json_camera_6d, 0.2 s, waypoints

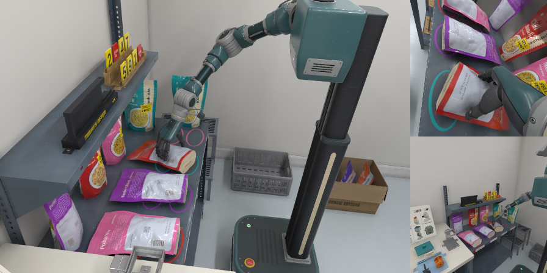R -131 60 1341, 3 79 62, -65 48 -59, 95, tips 15 -8 124, 21 102 126, 4 102 125, -12 103 121, -27 98 106. Base. Camera 850, 5 -83 -55
{"arm": {"position": [-0.131, 0.060, 1.341], "rotation": [0.757, 0.388, -0.525, -0.652, 0.481, -0.586], "gripper": 0.095, "thumb": [0.015, -0.008, 0.124], "index": [0.021, 0.102, 0.126], "middle": [0.004, 0.102, 0.125], "ring": [-0.012, 0.103, 0.121], "little": [-0.027, 0.098, 0.106]}, "base": [0.000, 0.000, 0.000]}

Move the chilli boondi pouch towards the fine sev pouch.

{"arm": {"position": [-0.128, 0.055, 1.351], "rotation": [0.534, 0.488, -0.690, -0.844, 0.358, -0.399], "gripper": 0.094, "thumb": [0.015, -0.008, 0.124], "index": [0.021, 0.100, 0.126], "middle": [0.004, 0.101, 0.125], "ring": [-0.013, 0.102, 0.122], "little": [-0.028, 0.101, 0.104]}, "base": [0.000, 0.000, 0.000]}
